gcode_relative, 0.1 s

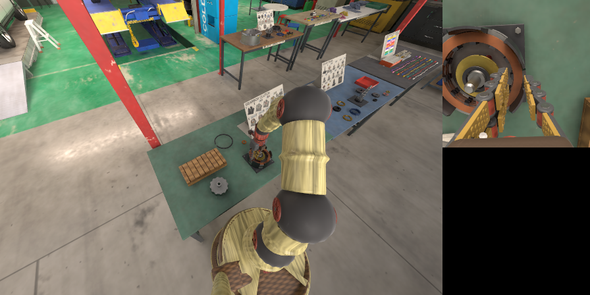R 503 -183 99, 0 0 -100, -28 96 0, 23. Base. Camera 49 169 931, 57 -16 -81, -27 -96 0

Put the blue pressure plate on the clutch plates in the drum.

G91 G1 X-0.4 Y0.1 Z10.4
